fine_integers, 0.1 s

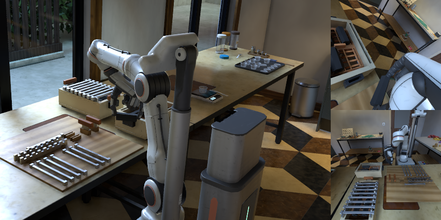R 459 -291 150, 3 5 -100, -86 -51 -5, 56, tips 21 14 177, 21 118 178, 9 64 89, -14 60 80, -31 60 72. Base. Camera -575 1061 867, 49 -79 -38, -83 -55 8
45880,-29062,14961,-26816,15247,-114,5566,2109,1413,17662,2137,11802,17786,916,6417,8912,-1439,6025,7957,-3134,5978,7195,0,0,0

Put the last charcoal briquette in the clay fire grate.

45962,-31901,15691,-28075,13007,-217,4031,2146,2968,17576,2244,10224,17701,919,6419,8902,-1471,6058,7940,-3076,5976,7175,-5,-18,0
